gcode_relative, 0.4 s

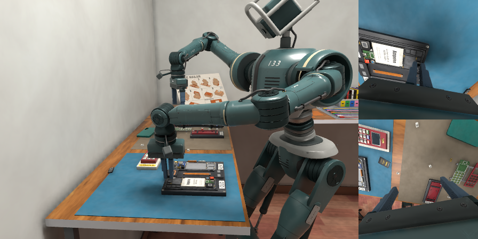R 362 -324 199, 1 0 -100, 0 -100 0, 110. L 542 101 48, -7 -15 -99, 90 -44 0, 8. Base. Camera 756 898 429, -30 -92 -23, -95 32 -4

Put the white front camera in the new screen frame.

T2 G91 G1 X-27.7 Y-56.4 Z9.5 A0.0 B0.0 C0.0 S7.4
